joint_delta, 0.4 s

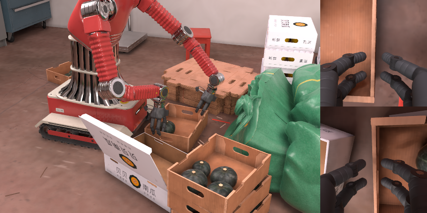R joints 50 19 -71 88 20 -82 -20, 405 -80 94, -1 -11 -99, 8 99 -11, 24, tips 18 -20 146, 18 20 147, -18 20 147, -18 -20 146. L joints 81 17 -93 33 87 -67 -78, 564 254 82, -36 -2 -93, 8 100 -5, 24, tips 18 20 146, 18 -20 146, -18 -20 146, -18 20 146. Torso joints 6. Camera 984 -1733 1132, -29 84 -45, 95 33 0

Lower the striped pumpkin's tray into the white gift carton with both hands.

R498493498475497520496501i500500500m500501500r500500500 L500500501500501500500501t500501500i500499500m500499500r500501500
